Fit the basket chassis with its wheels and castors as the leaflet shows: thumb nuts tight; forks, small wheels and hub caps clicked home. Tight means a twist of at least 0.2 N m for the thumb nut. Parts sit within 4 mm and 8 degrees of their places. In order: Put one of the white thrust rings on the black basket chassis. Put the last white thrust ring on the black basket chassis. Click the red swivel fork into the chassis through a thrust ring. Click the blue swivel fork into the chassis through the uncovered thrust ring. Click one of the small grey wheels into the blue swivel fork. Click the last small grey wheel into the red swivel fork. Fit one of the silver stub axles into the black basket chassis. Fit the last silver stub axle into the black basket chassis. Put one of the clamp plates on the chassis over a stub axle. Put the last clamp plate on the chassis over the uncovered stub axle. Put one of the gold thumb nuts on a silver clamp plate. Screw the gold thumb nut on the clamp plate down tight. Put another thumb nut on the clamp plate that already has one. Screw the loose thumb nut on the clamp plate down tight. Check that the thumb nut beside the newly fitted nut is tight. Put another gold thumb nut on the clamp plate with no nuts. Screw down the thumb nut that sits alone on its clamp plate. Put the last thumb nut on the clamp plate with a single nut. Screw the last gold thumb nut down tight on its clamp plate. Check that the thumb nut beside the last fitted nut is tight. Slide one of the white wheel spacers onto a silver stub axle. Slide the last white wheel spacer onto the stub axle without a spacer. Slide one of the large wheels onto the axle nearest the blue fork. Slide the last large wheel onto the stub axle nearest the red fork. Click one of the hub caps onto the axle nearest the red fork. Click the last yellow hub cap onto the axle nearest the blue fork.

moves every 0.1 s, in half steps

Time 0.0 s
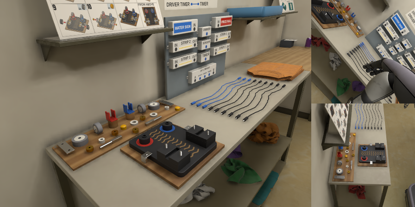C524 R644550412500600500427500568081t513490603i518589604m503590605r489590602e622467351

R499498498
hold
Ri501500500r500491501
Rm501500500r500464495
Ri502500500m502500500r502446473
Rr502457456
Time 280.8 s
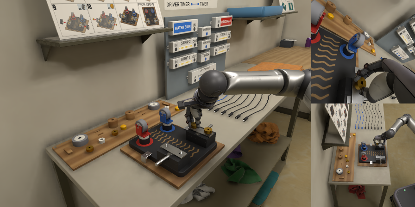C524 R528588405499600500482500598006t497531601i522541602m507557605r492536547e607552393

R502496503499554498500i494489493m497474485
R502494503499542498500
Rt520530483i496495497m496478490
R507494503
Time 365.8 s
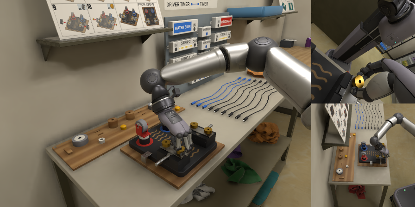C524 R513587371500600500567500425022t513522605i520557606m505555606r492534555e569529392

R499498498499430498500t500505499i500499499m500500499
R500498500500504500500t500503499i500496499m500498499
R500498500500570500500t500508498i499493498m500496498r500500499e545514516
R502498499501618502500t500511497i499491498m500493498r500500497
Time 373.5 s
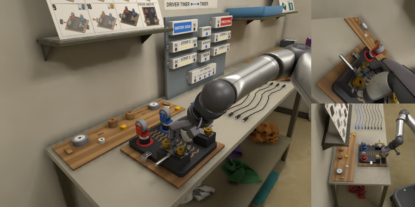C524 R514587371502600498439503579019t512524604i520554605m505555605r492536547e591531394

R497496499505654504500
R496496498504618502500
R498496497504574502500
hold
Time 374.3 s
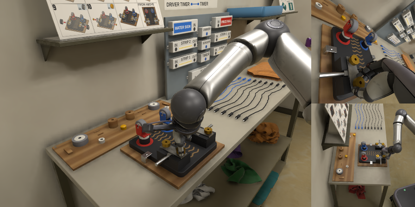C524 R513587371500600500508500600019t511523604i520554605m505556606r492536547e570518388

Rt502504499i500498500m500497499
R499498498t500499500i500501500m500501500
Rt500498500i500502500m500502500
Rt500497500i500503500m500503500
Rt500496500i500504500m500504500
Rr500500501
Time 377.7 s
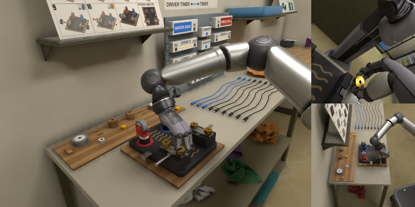C524 R514587372500600500551500414019t511524604i521555605m505556605r492534553e569528392

R498498497500652500500t502509498i499494499m500495499
R498498497500654500500t504510497i498493498m500494498r500500498e631546518
R499498498498654501500t505511497i498492498r500500498
R501498497498656501500t506511497r500500498
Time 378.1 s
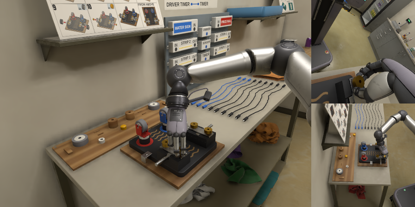C524 R513587372501600502481502402018t509525604i520555606m506555605r492534551e588533395

R501498497497656502500t507511497m499495498r500500498
R497498495497656502500m499494498r500500498
R497498495498654504500t510510498r500501498
R495498496501656504500
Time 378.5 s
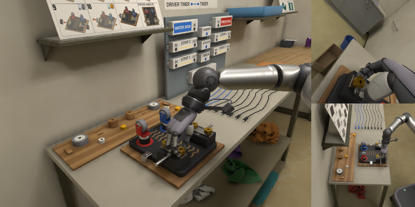C524 R514588372502600501415502448017t507525603i521554606m505556605r492534549e604548394

R496496498501656504500t512510498r500501499
R498496497501658504500
R498496497501658504500t514511497r500501499e451418509
R497496499503658505500t508508498i498494498m500496498
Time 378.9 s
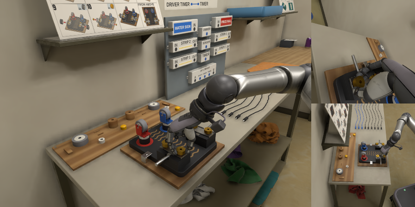C524 R514588371503600499404503528018t510524604i520554606m505555605r492535548e605548394

R496496498503658505500t508509497
R496496498504658502500t508511497i498493498m500494498r500501499
R498496501504658502500t504512497m500492497
R502496503506654501500m500491497
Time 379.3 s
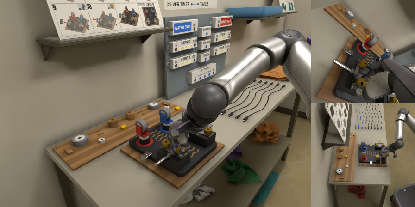C524 R513588371501600498456502590015t517526604i520551605m505556605r492536547e585525392

R506496501506620501500t499509498m500490497
R504498499504574499500t500512497m500492497
Rt499511497i499497499m499492497
Rm499491497
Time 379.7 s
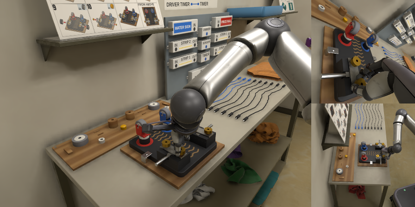C524 R512587372499600500506500600014t516526604i519550605m506556605r492536546e571517387

hold
R508498497
Rt499508497i500499500m499492497
Rt499504499m500497499
Rt500499500i500501500m500501500
Rt500498500i500502500m500502500
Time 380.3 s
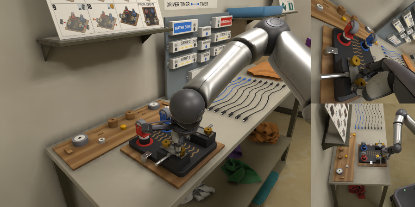C524 R512587372499600500507500600017t516525604i520551605m506557606r492536546e570517387

Rt500497500i500503500m500503500
Rt500496500i499504500m500503500
Rt498492500i500510500m500506500r500499503
Rt497493500i500511500m499503500r500497505
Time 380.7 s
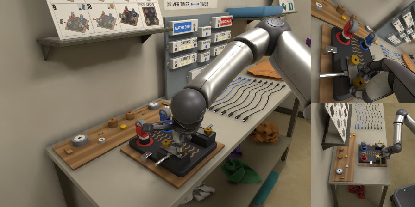C524 R513587372500600500508500600029t515519604i520559605m506562606r492536548e570517387

Ri500508500r500498506
Rt498498500i500502500r500499505
R499498498500498500500t499500500r500500504
R499500498500464500500e529516514
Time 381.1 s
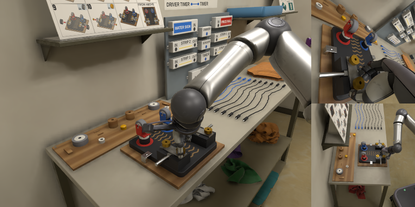C524 R513587372500600500507500600035t513516604i520563605m505563606r492534554e570517387

R498500497500418500500
R499500496500380500500r500500501
R501498494500358500500e644596540
R503498493501350502500
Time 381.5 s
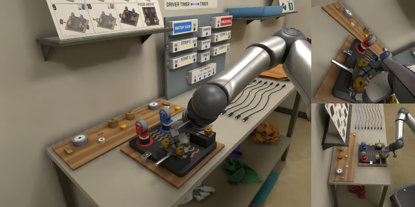C524 R513588371501600498449502586035t513516604i520563605m505563606r492534555e584524392

R501498494501348502500
R501498494502348503500
R499498496502348503500
R499498498502348503500
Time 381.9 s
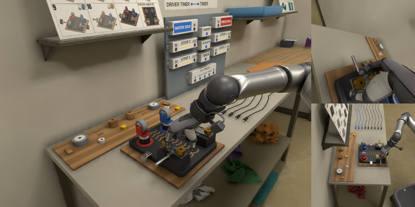C524 R514588371502600499402502522035t513516604i520563605m505563606r492534555e604547394

R500498500501348504500
R499498503501348504500
R499498503499346506500m500501500
R498498501498346504500e434410513
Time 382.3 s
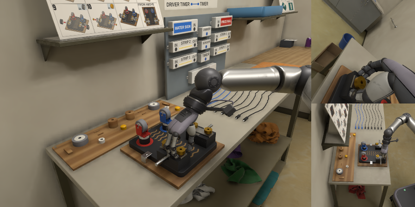C524 R514588371502600501418502443034t513516604i520563605m505562605r492534555e605550394

R496496501498348504500
R493494497496378505500
R494494495496422505500
R497496495
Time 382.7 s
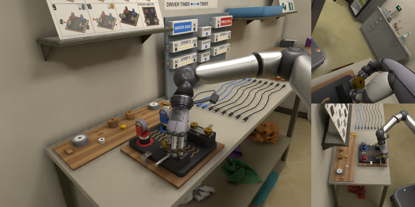C524 R514587372500600500465500406035t513516604i520563605m505563605r492534555e593537395

hold
hold
hold
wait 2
R501498497502500499500t500504500i500496500m500496500
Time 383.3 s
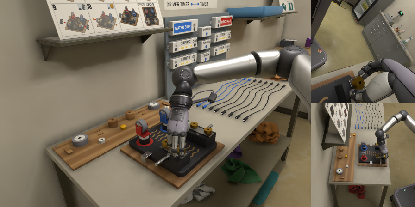C524 R514587372500600500468500405035t513516604i520563605m505563605r492534555e591536395

Rt500505500i500491500m500495500
Ri500496500m500495500
Rt500504500i500495500m500495500
Rt500503500i500497500m500495500
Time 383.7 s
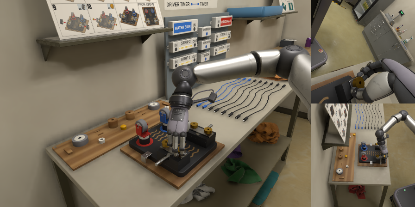C524 R514587371500600500468500405023t513521604i520556605m505556605r492534555e591536395

Rt499504500
Rt500507498i500497499m500497498
Rt502520493i499491497m500491495r500500498
R502500499500506500500t503531487i498486495m499486493
R501498497500540500500t503529487r500500497
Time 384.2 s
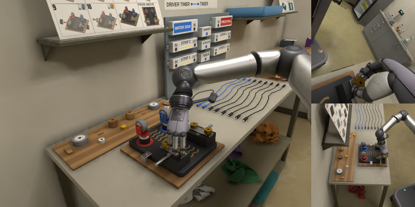C524 R514587372501600500467501406017t514525604i520553605m504554604r492534554e592536395

R501498497500578500500t503529487i498485495m500485494
R499498496501608502500t503528488i498486495r500500498
R498498497501622502500t504527488m500484493r500500498
R495498496499628503500t507522492i498491497m498486495r500500498
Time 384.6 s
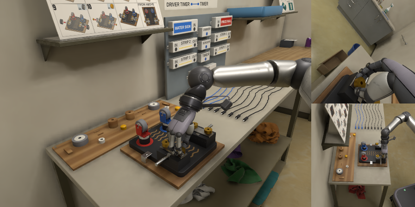C524 R515587371502600501423502436015t506526603i520550604m507557605r492534551e602545395

R493498497499632503500t510516495i498495498m498488496r500500498
R493498500499634503500t513511498i499498500m499490497r500500498
R493498500501630504500t513508499i499500500m500492497r500500498
R492498503501612504500t512506499i499502500m499492497r500501498
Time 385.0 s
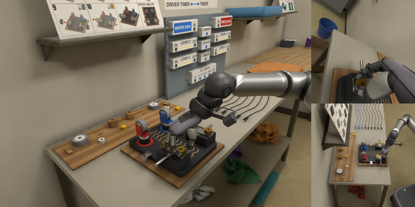C524 R514587370502600500400502500014t514527604i520548604m506558606r492534549e607554393

R493498507501590504500t505507498i499502500m499488495
R496498508501572502500t501516494i498495498m498482492r500501500
R499498506501562502500t501530485i498485494m499478489e471454507
R501498504503558501500t502534481i498484493m498476488r500501500
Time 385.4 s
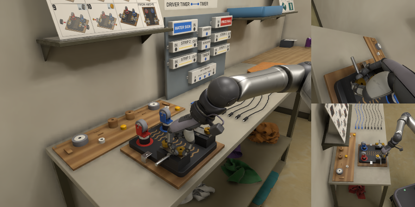C524 R513587370500600500406500535012t516528604i519548604m503556605r492535548e604547394

R501498504502558499500t503535480m501475487
R501498504502556499500i496487494r500501499
R499498503502556499500t502535479m499475486
R501500504502558499500t503536479i496488495m499474486
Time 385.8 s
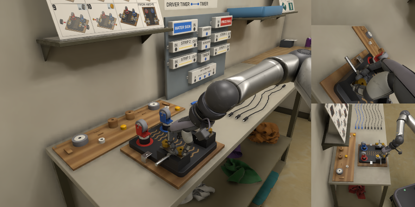C524 R513587370500600500423500563012t512527604i519546603m505557606r492536547e598539395

R503500508502558499500
R504500509502558499500
R503500508502558499500
R504500509501558497500t511536478i498491495m497472484
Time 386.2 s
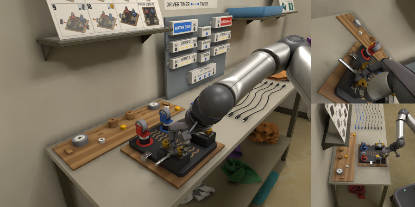C524 R512587370499600500445499583009t511529603i519543603m507557606r492536547e588529394

R504500509501558497500
R508498509501558497500t504533480i499493497m497469482e443472488
R514500503499558498500t499523486i498486494m497478489e448474487
R517498493499556498500i497483492e448476484
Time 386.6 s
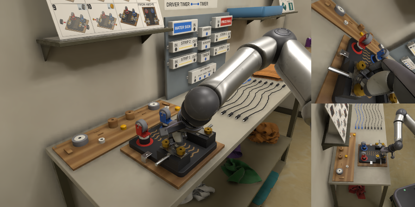C524 R511587373499600500472500596000t518545598i518549605m506548604r492536547e580524392

R517498489501556497500t500519487i497480491m498482491e447476483
R517498489501556497500i499478490m498481490e447482483
R517500489499554496500t501519486i498478490m497480489
R517500489499540496500t501520486m497479488
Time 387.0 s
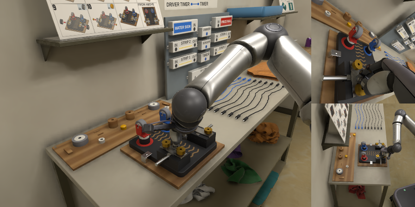C524 R511587373498600501501499600000t517545598i519549605m507549605r492536547e572520389

hold
Ri497478489
Rm496478487
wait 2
Rt501517488i497481491m496481489
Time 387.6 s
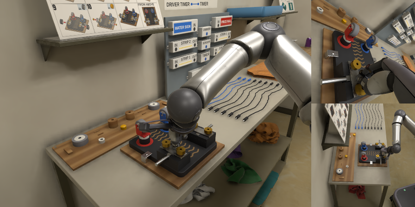C524 R511587373498600501507499600000t517546598i519549605m507549606r492536547e570519388

Rt498500499i499493497m497492495r500499503
Rt496479506i500508500m499507499r500498506
Rt495470506i501514500m499513499r500499506
Rt494469506i500512500m499512499r500499505
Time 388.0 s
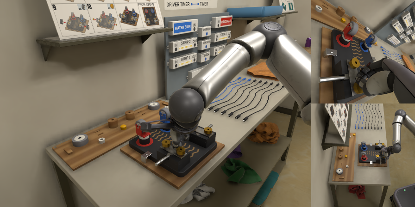C524 R512587373499600501508499600000t521544598i520555605m506556605r492535552e570519388

Rt490464506m499509500r500499503
Rt487464505m499503500
Rt487471501m499500500
Rt498497500
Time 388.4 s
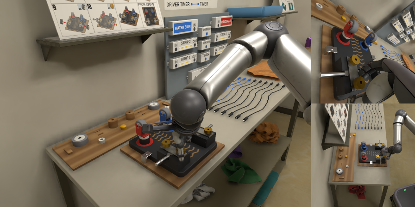C524 R513587371500600500508500600047t509504604i520563605m505564605r492534555e570519388

Rt502509500m500499500
Rt503512501
hold
Rt501503500
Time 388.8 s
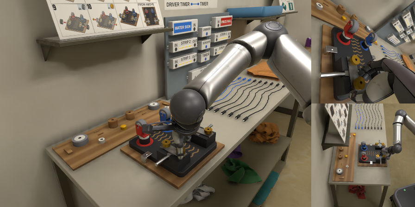C524 R513587371500600500508500600036t512515605i520563605m505563605r492534555e570519388

hold
R501498497500476500500
R501500497500434500500
R501498497500392500500
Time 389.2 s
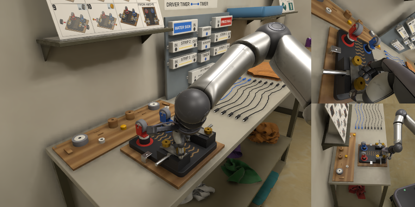C524 R513587371500600500490500599035t512516604i520563605m505563605r492534555e572520389

R502498496500366500500e634580537
R504498495500354500500
R504498495500350500500
R501498494503350501500
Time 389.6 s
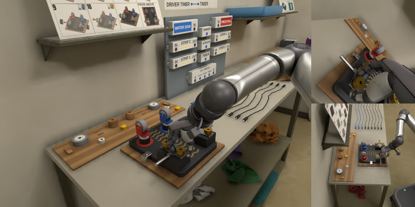C524 R514587371502600498424502564035t512516604i520563605m505563605r492534555e594534395

R499498496502348503500
R499498498503372505500
R498498501502416506500
hold
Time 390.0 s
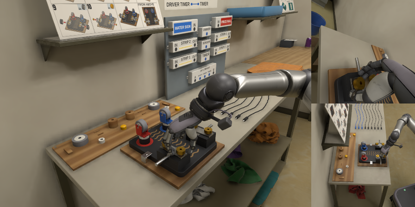C524 R514587371500600500400500507035t512516604i520563605m505563605r492534555e607552394

hold
R499498498
hold
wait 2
R501498497501498497500t500504500i500496500m500497500
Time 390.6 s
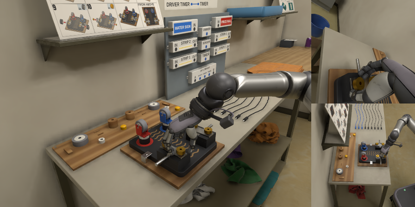C524 R514587371500600500400500503035t512516604i520563605m505563605r492534555e608554393

Rt500509500i500495500m500491500
Rt500504500i500495500m500496500
R500500500t500504500i500495500m500496500
Rt500503500i500495500m500500501
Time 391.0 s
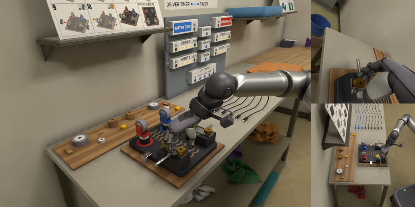C524 R514587371501600500400501502023t512522604i520556605m505557605r492534555e607553393

hold
R499500498t501507498i500497499m500496498
Rt502521493i499491497m499488495r500500498
R499500498500504500500t503530487i498486495m499484493
R499498498500518500500t503525490i498489496m499487495r500500497
R497498499500532500500t503527489i498487496m500485494
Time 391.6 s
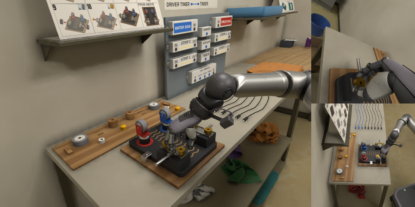C524 R514587371501600500400501503017t512525604i520553605m505556605r492534554e607553393

R497498499500546500500t505532485i498485494m499482492r500500498
R497498499501552502500t506536481i498483493m499480490r500500498
R497498499501554502500t508538479i497483493m499479490r500500498
R497498499501554502500r500500498
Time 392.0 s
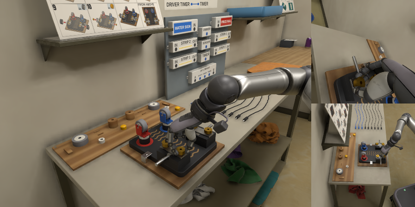C524 R514587371501600500404501529015t509526604i521551604m503555605r492534551e605549394

R496498501500556500500i496484493r500500498
R497498502502556499500
R497498502502556499500t514537479m501479489r500501498
R497498502503556501500
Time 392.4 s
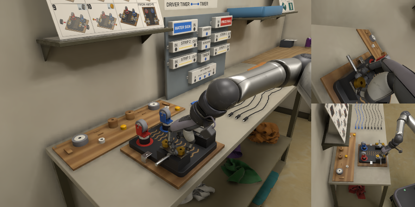C524 R514587371501600500416501555013t504527603i522548604m504556605r492534548e599540395

R498498501501556502500
R498498501501558502500t518536479r500501499
R498498501500558500500t520536479m497477488e439448493
R499496503500558500500
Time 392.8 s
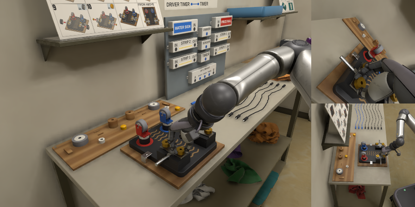C524 R513587370500600500433500574012t502528602i522547604m507556605r492535547e591531394

R499496503502556499500t522536478i494486493r499501500
R499498503502556499500
R499498503502558499500t524537478
R502498503499558498500
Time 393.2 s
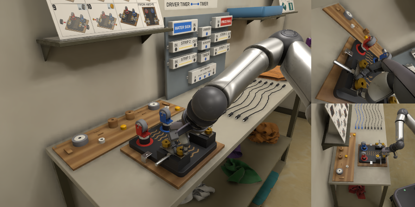C524 R512587370500600501457499590014t501526602i519548604m507556605r491536547e582524392

R505498504499558498500t524539477i498486494
R513496501499556498500t498524485i500485493m497478490
R512494489502556499500t492507497
R513494487501554497500t492502501e454486485
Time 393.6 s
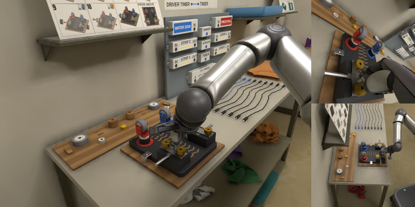C524 R511588373500600500486500599000t525556589i516542602m507548603r491536547e574520389

R515494487501540497500t493504499i501488494m497483491
Rt494505498i501487494
Rm497482491
hold
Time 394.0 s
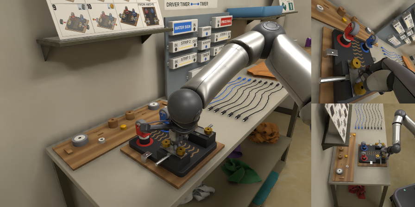C524 R511587373500600501507499600000t527556591i518541602m507550605r491536547e570519388

Rt491500502i498492496m498483492r500501498
R504496495500500500500t490493506i498496498m498486494
Rt490487509i500500499m500490496
Rt492480511i502504501m502495498r500501498
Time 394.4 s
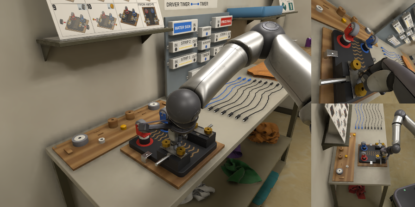C524 R511587373499600501507499600000t524553594i515541602m505549605r491537545e570519388

Rt491477511i502507501m500498499r500501500
Rt491479510r500499502
Rt492483507i500506501m499496498r500499503
Rt493485505i499506502r501499504
